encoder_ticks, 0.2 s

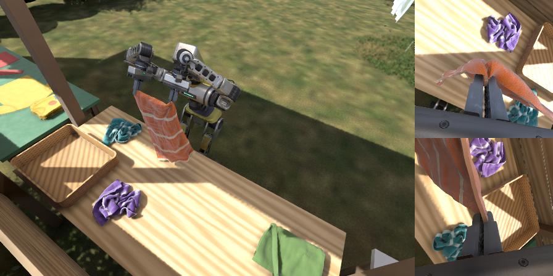R joints 136 20 -82 76 -80 103 -24, 456 -78 1276, 54 3 -84, 83 -14 54, 3. L joints 143 25 -89 65 107 -108 -117, 454 149 1316, 48 -3 -88, 28 -94 19, 5. Torso joints 335. Base. Camera 1016 651 1936, -58 -31 -75, -53 85 6
3598,2281,1112,2913,1142,3225,1773,3,3675,2329,1035,2790,3270,824,722,5,335,0,0,2048

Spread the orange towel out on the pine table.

3644,2270,1071,2865,1180,3229,1691,4,3677,2328,1040,2800,3259,818,644,5,334,0,0,2048
